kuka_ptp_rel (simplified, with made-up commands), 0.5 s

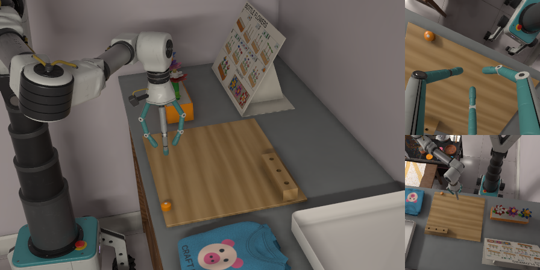R joints 72 68 -87 134 75 -85 -23, 421 -265 908, 0 0 -100, 0 100 0, 47, tips 0 -29 199, 26 15 199, -26 15 199. Torso joints 409. Base. Camera 401 -1555 1709, 8 85 -52, 99 -13 -5

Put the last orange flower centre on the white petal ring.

PTP_REL {A1 -5.37, A2 9.76, A3 -0.88, A4 -6.23, A5 -1.92, A6 8.58, A7 -14.37}
GRIP(47.3)
